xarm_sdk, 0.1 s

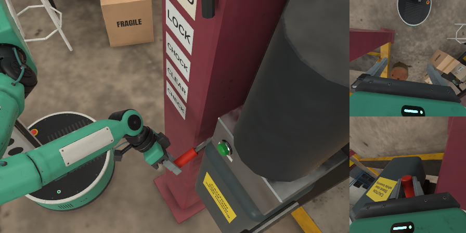R 373 -655 1114, 39 -57 -72, 23 82 -52, 28. L 501 -24 1379, 0 0 -100, 0 100 0, 110. Camera 203 -907 1969, 26 40 -88, 86 -51 2
right.set_servo_cartesian([372.7, -655.4, 1114.0, -144.3, 27.1, -177.5])
right.set_gripper_position(214)
left.set_servo_cartesian([501.1, -23.9, 1378.8, 179.8, -0.1, 180.0])
left.set_gripper_position(850)

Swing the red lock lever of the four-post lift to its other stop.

right.set_servo_cartesian([361.1, -652.6, 1147.4, -144.2, 17.4, -176.9])
right.set_gripper_position(0)
left.set_servo_cartesian([501.1, -22.8, 1378.6, 179.9, -0.1, 180.0])
